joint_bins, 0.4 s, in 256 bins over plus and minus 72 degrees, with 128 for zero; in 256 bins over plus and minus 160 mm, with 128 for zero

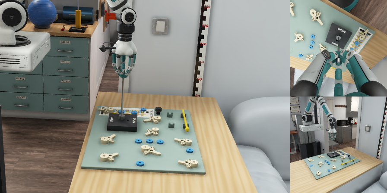R joints -24 27 118 0 35 -36, 482 187 254, 0 0 -100, 49 87 0, 2, tips 0 -10 147, 9 -3 146, 5 7 147, -5 7 147, -9 -3 147. Torso joints 872. Base. Camera 530 -1547 802, 3 94 -35, 100 -1 6

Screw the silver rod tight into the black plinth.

128 128 128 127 129 208 0 128 129 127 128 129 128 128 128 128 128 129 129 128 128 128 128 128 128 128
